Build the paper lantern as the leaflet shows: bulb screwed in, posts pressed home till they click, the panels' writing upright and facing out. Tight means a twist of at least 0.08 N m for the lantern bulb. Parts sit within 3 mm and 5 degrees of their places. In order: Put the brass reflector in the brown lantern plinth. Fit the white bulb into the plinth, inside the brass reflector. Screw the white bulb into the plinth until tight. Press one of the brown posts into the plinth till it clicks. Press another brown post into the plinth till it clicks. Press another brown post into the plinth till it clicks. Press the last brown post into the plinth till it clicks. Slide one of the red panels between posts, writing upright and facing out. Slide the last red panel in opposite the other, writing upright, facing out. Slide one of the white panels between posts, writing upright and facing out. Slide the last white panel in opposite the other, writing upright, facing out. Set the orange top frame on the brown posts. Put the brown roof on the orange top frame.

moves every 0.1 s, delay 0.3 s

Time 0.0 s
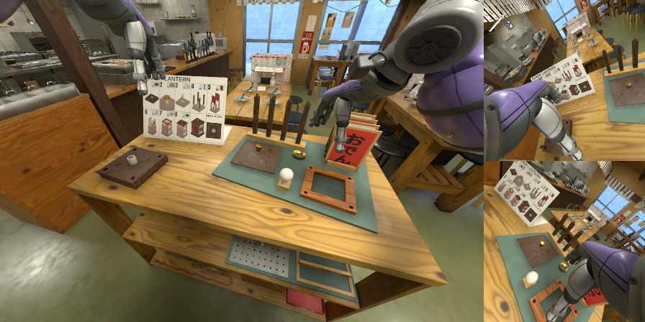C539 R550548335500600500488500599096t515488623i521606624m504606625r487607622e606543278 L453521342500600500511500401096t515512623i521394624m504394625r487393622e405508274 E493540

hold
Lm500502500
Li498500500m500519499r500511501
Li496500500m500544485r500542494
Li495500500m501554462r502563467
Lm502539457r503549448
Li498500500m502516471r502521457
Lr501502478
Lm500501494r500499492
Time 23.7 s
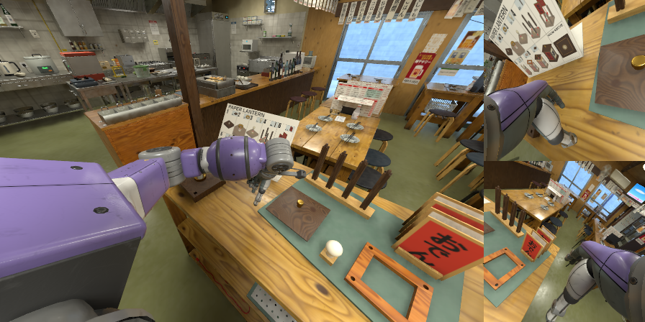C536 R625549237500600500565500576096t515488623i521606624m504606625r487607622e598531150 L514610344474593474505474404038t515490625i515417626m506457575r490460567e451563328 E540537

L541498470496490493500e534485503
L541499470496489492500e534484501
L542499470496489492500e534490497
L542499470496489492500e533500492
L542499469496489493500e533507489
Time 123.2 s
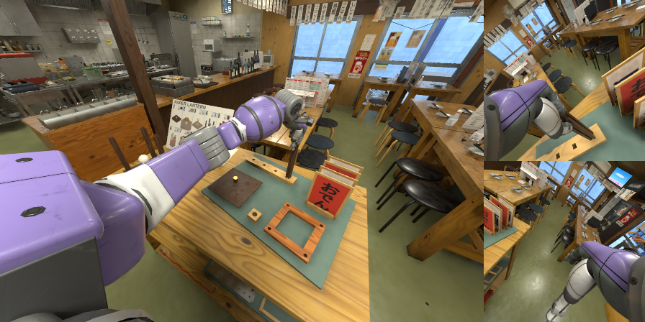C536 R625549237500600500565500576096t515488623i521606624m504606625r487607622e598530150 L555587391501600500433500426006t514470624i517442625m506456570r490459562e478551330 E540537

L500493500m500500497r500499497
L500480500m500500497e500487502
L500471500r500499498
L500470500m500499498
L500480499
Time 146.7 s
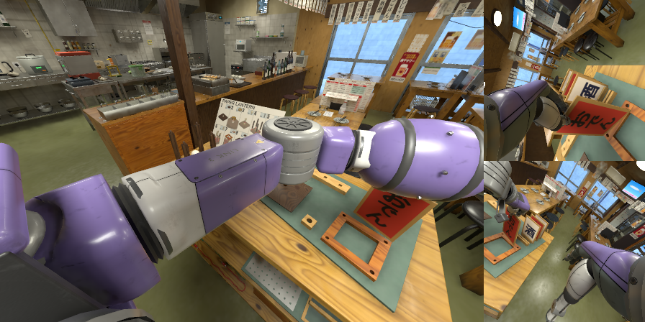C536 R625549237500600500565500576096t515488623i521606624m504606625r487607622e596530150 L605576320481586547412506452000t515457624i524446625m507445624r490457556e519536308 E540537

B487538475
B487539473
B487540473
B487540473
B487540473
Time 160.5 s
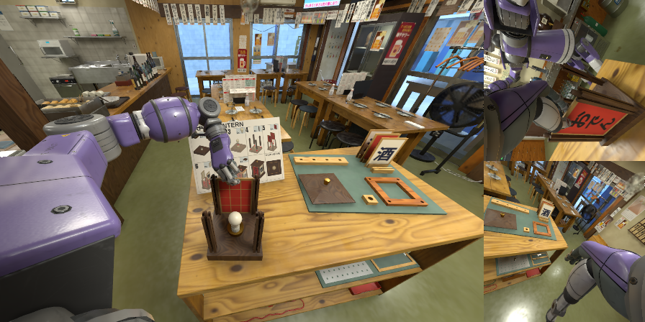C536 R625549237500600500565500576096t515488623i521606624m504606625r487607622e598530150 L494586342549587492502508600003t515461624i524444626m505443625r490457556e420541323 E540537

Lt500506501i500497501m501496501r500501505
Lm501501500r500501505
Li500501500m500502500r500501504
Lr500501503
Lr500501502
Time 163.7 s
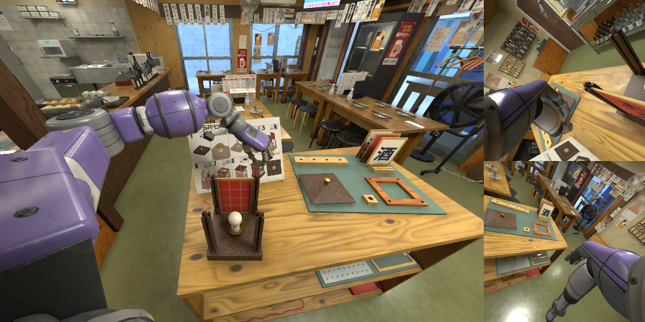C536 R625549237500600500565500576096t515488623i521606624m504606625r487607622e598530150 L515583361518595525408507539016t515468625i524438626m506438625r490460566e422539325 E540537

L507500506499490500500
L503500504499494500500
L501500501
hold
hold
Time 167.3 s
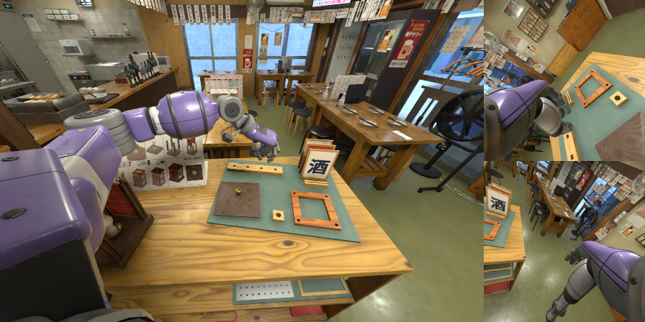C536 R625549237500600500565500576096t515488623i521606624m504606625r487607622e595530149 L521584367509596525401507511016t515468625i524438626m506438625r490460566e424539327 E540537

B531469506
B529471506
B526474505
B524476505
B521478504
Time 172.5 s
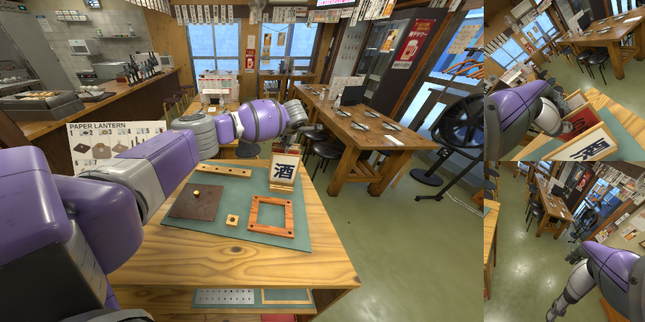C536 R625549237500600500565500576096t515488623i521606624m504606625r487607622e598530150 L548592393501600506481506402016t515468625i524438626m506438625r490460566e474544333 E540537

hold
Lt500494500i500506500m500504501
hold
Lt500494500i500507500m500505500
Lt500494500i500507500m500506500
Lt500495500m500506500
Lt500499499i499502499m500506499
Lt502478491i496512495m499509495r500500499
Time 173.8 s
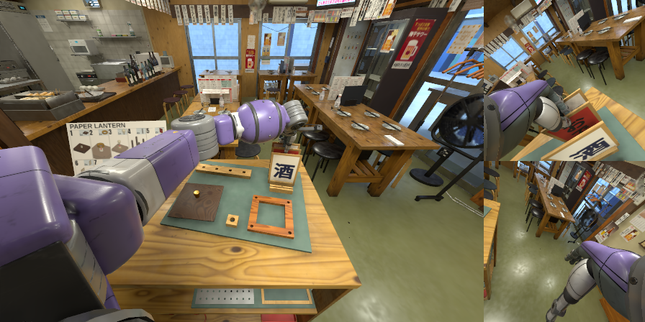C536 R625549237500600500565500576096t515488623i521606624m504606625r487607622e598530150 L548592393501600506481506402000t515459624i524447626m508447625r490460563e474544333 E540537

Lr500499497
hold
Lr500499497
L500493500
L500481500
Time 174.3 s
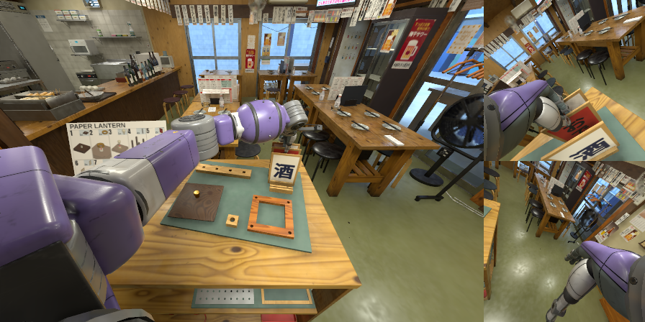C536 R625549237500600500565500576096t515488623i521606624m504606625r487607622e598530150 L548592393501600506481506402000t515459624i524447626m507447625r490459559e474544333 E540537

L500469500r500499499
L500461499
L500458499500500501500
L500457500
L501458500e505476500
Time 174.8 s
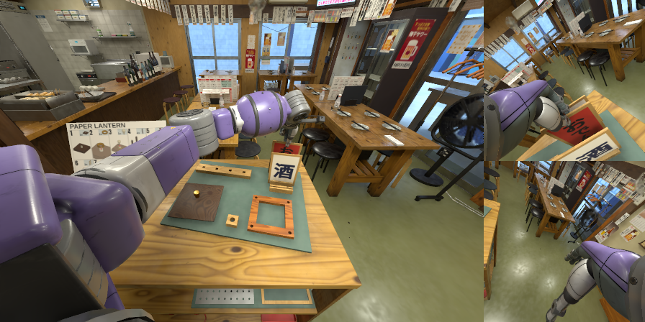C536 R625549237500600500565500576096t515488623i521606624m504606625r487607622e598530150 L548583393501600506481506402000t515459624i524447626m507447625r490458557e473542333 E540537

L500458500
L500457500
L500458500
L501457500
L500459500
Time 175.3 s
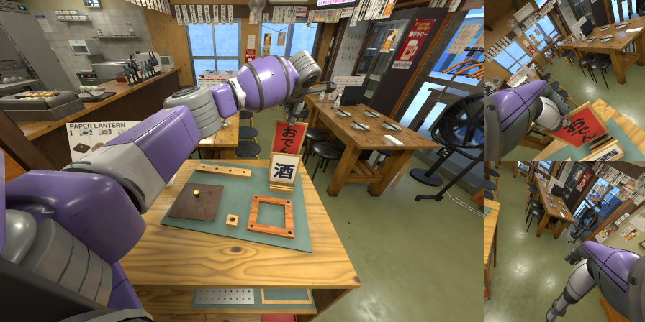C536 R625549237500600500565500576096t515488623i521606624m504606625r487607622e598530150 L547560393501600506481506402000t515459624i524447626m507447625r490458556e475530333 E540537

L500462499
L500469500
L500479500
hold
L500499500
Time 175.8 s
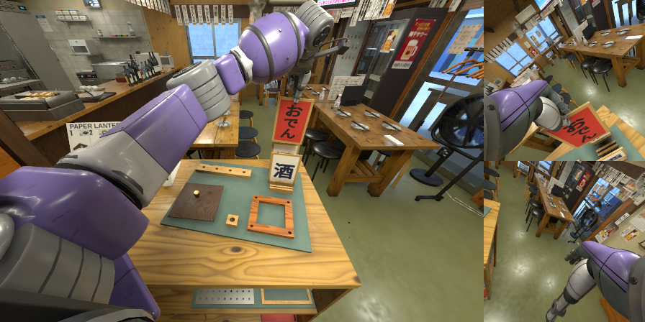C536 R625549237500600500565500576096t515488623i521606624m504606625r487607622e598530150 L548539393501600506481506402000t515459624i524447626m507447625r490458556e480520331 E540537

hold
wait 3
B499500505
B498501515
B495501527
B493502538
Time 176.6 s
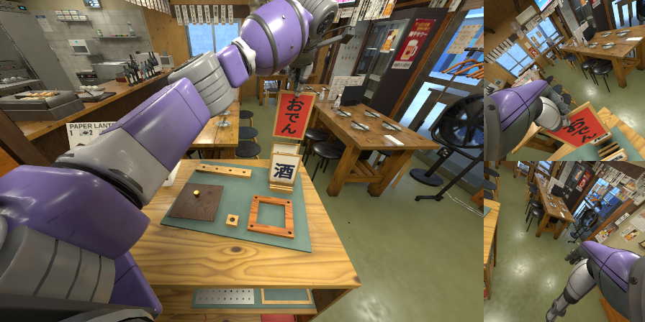C536 R625549237500600500565500576096t515488623i521606624m504606625r487607622e598530150 L548535393501600506481506402000t515459624i524447626m507447625r490458556e482517330 E540537

B491503547
B490504555
B488504564
B487504569
B486504576
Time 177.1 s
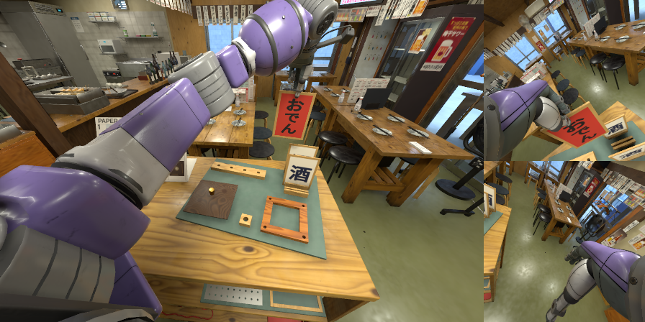C536 R625549237500600500565500576096t515488623i521606624m504606625r487607622e598530150 L548535393500600506481506402000t515459624i524447626m507447625r490458556e482517330 E540537

B486504581
B485504582
B485504582
B485505583
B486505578
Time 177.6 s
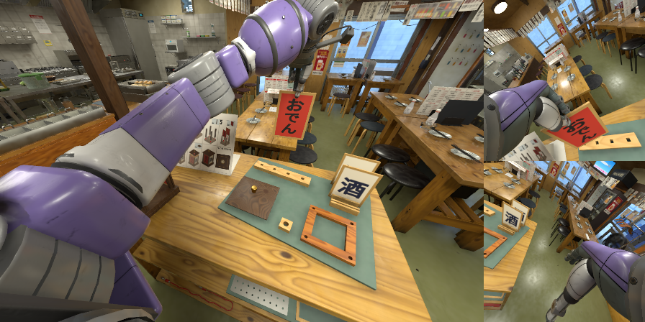C536 R625549237500600500565500576096t515488623i521606624m504606625r487607622e598531150 L548535393501600506481506402000t515459624i524447626m507447625r490458556e482517330 E540537

B486504575
B487504570
B488503565
B490503556
B492503545
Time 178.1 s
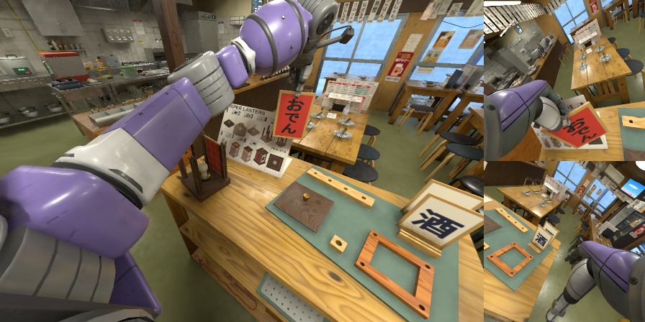C537 R625549237500600500565500576096t515488623i521606624m504606625r487607622e598530150 L548536393501600506481506402000t515459624i524447626m507447625r490458556e482517330 E540537

B493503536
B495502526
B497501515
hold
hold
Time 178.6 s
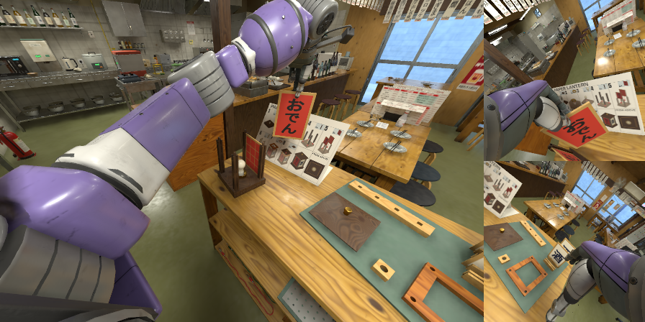C536 R625549237500600500565500576096t515488623i521606624m504606625r487607622e599531151 L548536393501600506481506402000t515459624i524447626m507447625r490458556e481517330 E540537

hold
hold
hold
L490499499500504500500
L479499497500509500500
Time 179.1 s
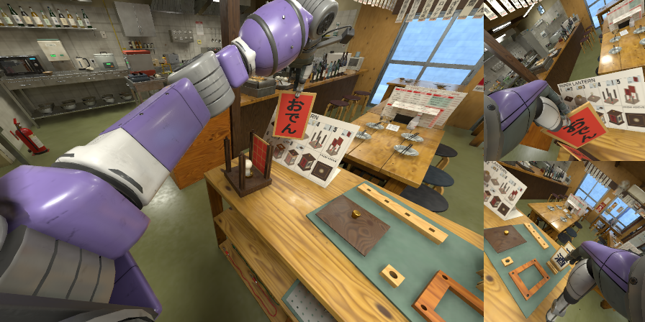C536 R625549237500600500565500576096t515488623i521606624m504606625r487607622e598530150 L548536393501600506481506402000t515459624i524447626m507447625r490458556e482517330 E540537

L467498496500513499500
L459496495499516499500
L456494495499518499500
L455494495499519500500
L456494495499519500500
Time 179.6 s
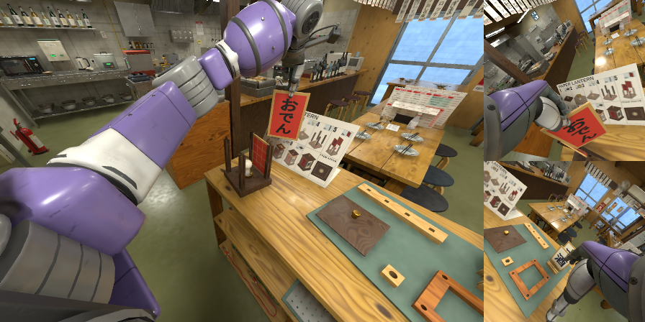C536 R625549237500600500565500576096t515488623i521606624m504606625r487607622e598530150 L538535392502600506467507406000t515459624i524447626m507447625r490458556e466521334 E540537

L457493495499518499500
L456493495499518499500
L456494494499518499500
L457495495499518499500e467501490
L459498495499518500500
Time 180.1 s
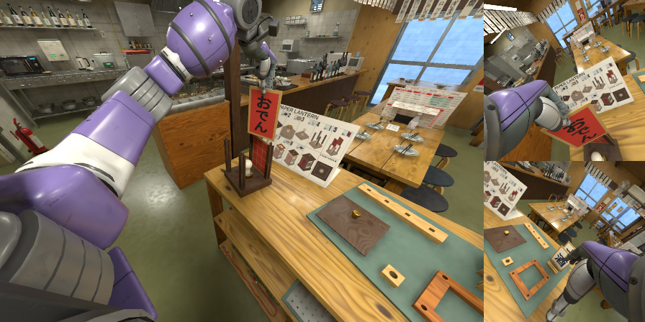C536 R625549237500600500565500576096t515488623i521606624m504606625r487607622e598530150 L515532389505600505438507422000t515459624i524447626m507447625r490458556e443525332 E540537

L466502496499515500500
L475507497499511500500
L485512499500507500500
L494515500500504500500
L500511500
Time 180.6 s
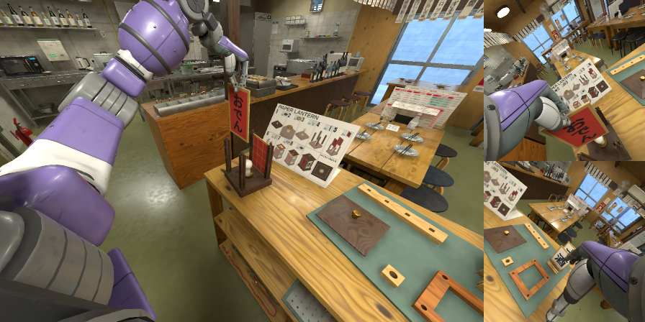C536 R625549237500600500565500576096t515488623i521606624m504606625r487607622e598530150 L496530387507600502419507442000t515459624i524447626m507447625r490458556e431526329 E540537

hold
hold
hold
hold
L500501500
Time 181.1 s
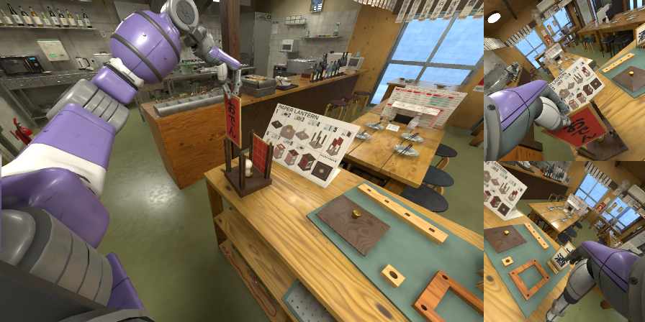C536 R625549237500600500565500576096t515488623i521606624m504606625r487607622e598530150 L492535386507600502415507448000t515459624i524447626m507447625r490458556e427528327 E540537

L501503499
L501505499
L501505499
L500505500
L500505500
L500505500
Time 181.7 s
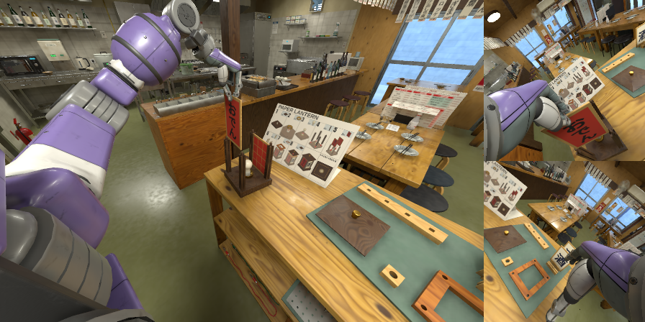C536 R625549237500600500565500576096t515488623i521606624m504606625r487607622e598530150 L492537386507600501415507448000t515459624i524447626m507447625r490458556e427528327 E540537

L500505500
L500505500
L500505500
L500505500
L500505500
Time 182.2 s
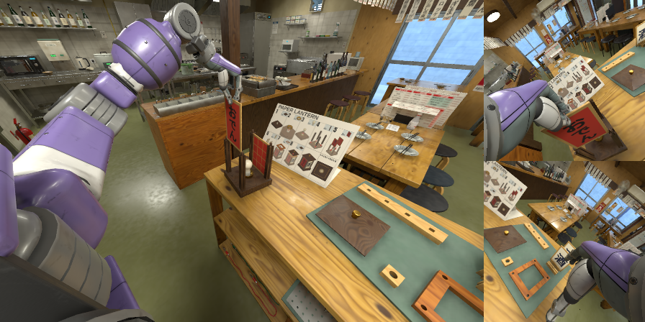C536 R625549237500600500565500576096t515488623i521606624m504606625r487607622e598530150 L492540386507600501415507448000t515459624i524447626m507447625r490458556e426529327 E540537

L500505500
L500505500
L500504500
hold
hold
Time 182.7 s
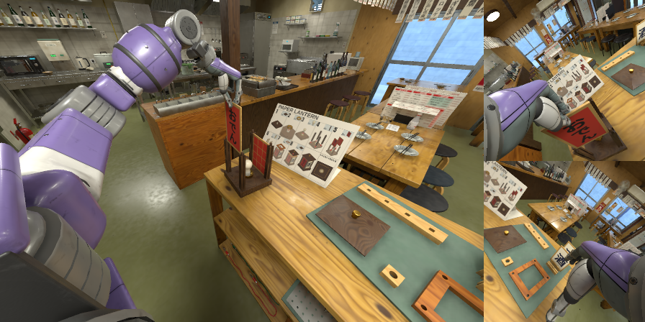C536 R625549237500600500565500576096t515488623i521606624m504606625r487607622e598530150 L492543386507600501415507448000t515459624i524447626m507447625r490458556e424530326 E540537

L500500500
hold
L500507500
L500519500
L500530500
L500536500
L500539500
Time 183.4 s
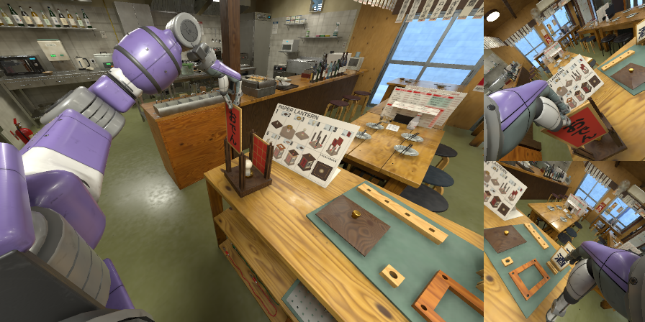C536 R625549237500600500565500576096t515488623i521606624m504606625r487607622e598530150 L492544386507600502415507448000t515459624i524447626m507447625r490458556e424531326 E540537

L500538500
L500538500
L500539500
L500539500
L499538500
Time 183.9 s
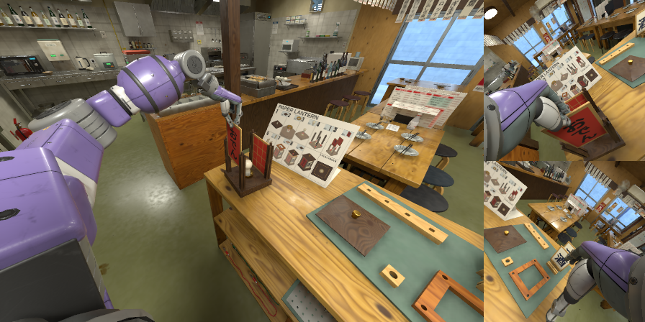C536 R625549237500600500565500576096t515488623i521606624m504606625r487607622e598530150 L493562386507600501415507448000t515459624i524447626m507447625r490458556e419535323 E540537

L499533500
L500525500
L500515500
L500507500t510451465i492527485m498523485r500499499
L500502500
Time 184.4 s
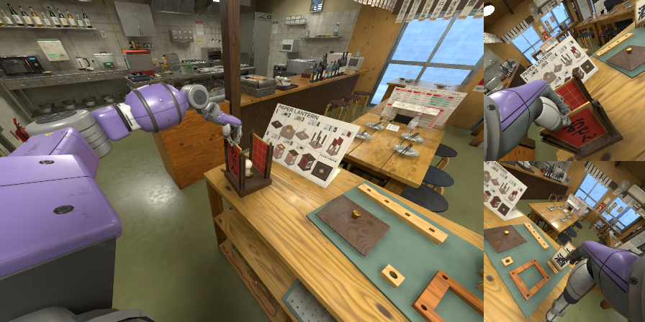C536 R625549237500600500565500576096t515488623i521606624m504606625r487607622e598530150 L492582386507600501415507448000t515459624i524447626m507447625r490458556e417539321 E540537

hold
hold
hold
Lt504472487i496515494m499512494
Lt501500500i500501500m500501500
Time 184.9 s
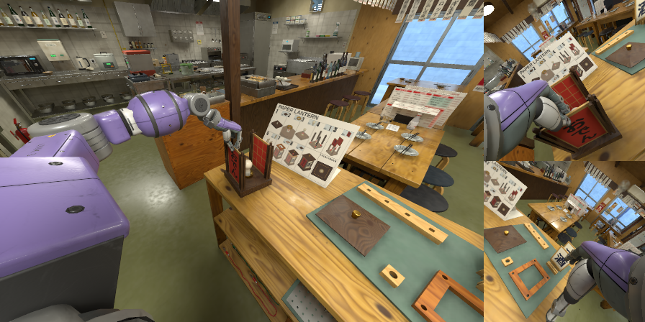C536 R625549237500600500565500576096t515488623i521606624m504606625r487607622e598530150 L492586386507600501415507448000t515459624i524447626m506447625r490457556e417540321 E540537

Lt500501500i500499500m501499500
Lt500501499i499498499m501499499
Lt500501499i499498499m500498499
Li500497500m500498500
Lt500508500i500492500m500492500r500502504
Lt500507500m501492500r500501505
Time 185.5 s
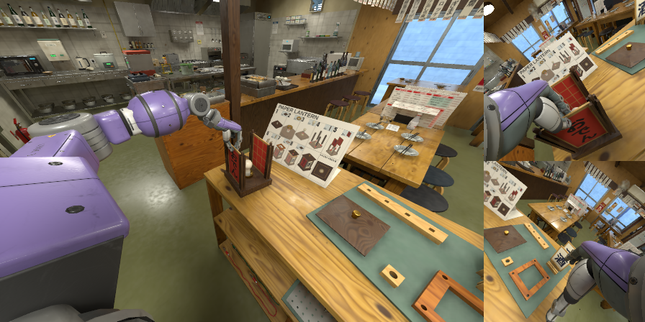C536 R625549237500600500565500576096t515488623i521606624m504606625r487607622e598530150 L492586386507600501415507448003t515462624i524445626m505444625r490457556e417540321 E540537

Lm501496500r500501505
Lt500501500i500499500r500501506
hold
Lr500501504
hold
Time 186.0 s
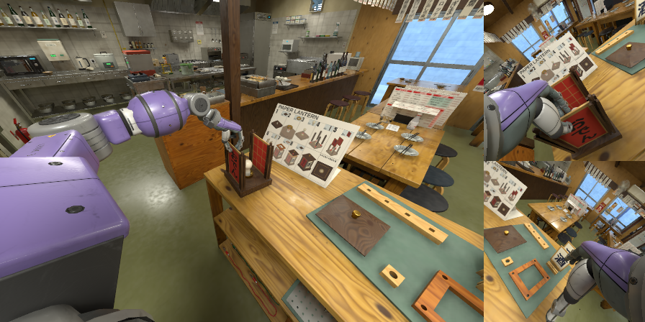C536 R625549237500600500565500576096t515488623i521606624m504606625r487607622e598530150 L492586386507600501415507448017t515469624i524437626m506437625r490458561e417540321 E540537

hold
L500490500t500499500i500502500m500501500
L501481500500499500500t501493499i499505499m500503499r500500499e500493501
L505478502500495500500t500499500i500502500m500501500r501500500
L512481505500491500500i500499500r500500501
L522485509500487500500r500500501
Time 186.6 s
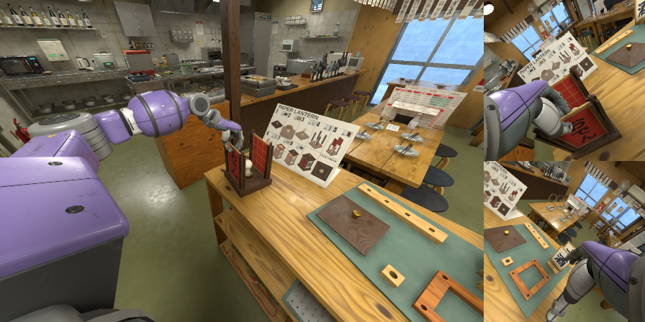C536 R625549237500600500565500576096t515488623i521606624m504606625r487607622e598531150 L492583386507600501415507448015t515468624i524439626m506438625r490460566e417538321 E540537

L530489512500484501500i500498500
L535492514500481501500
L536494514501481501500
L537496514501481500500
L536498514501481500500
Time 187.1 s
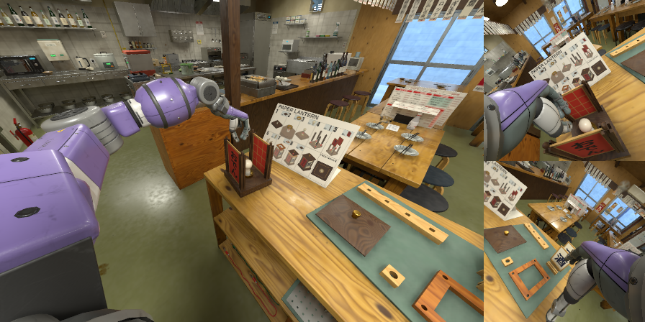C536 R625549237500600500565500576096t515488623i521606624m504606625r487607622e598530150 L501575389506600502425506434014t515468624i524439625m506439625r490460566e423538325 E540537

L537500514501481501500
L536502514501482501500e547498510
L536504514501482501500e549497507
L533507513501483500500e548498504
L525512510500485500500
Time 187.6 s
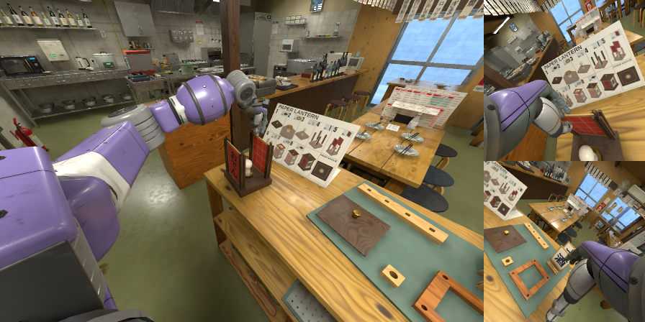C536 R625549237500600500565500576096t515488623i521606624m504606625r487607622e598530150 L521574398503600505456506411014t515468624i524438625m506439625r490460566e449539334 E540537

L516512507500489500500
L508509503500494501500
hold
hold
hold
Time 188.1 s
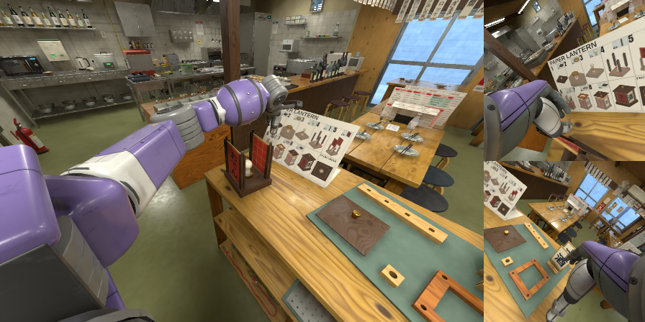C536 R625549237500600500565500576096t515488623i521606624m504606625r487607622e598530150 L535579403501600505480505402014t515468624i524438625m506439625r490460566e467540334 E540537

B500500499
B501499494
B503497485
B506495474
B508493463
